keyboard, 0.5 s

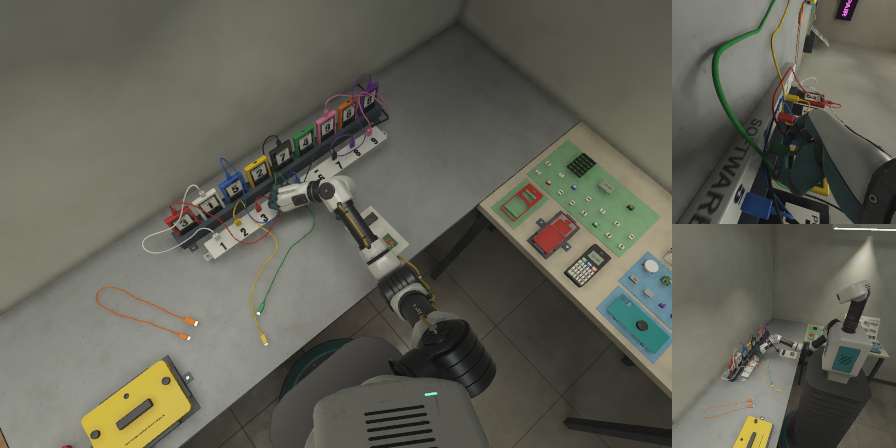R -170 1083 543, -60 51 62, -74 -6 -67, 5, tips 17 33 106, 18 60 109, 7 45 64, -10 42 57, -22 41 51. Base. Camera 1143, 1 93 38, 100 -1 0

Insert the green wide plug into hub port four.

> d1 f11 k2 j3 x5 ring 0 1 -1
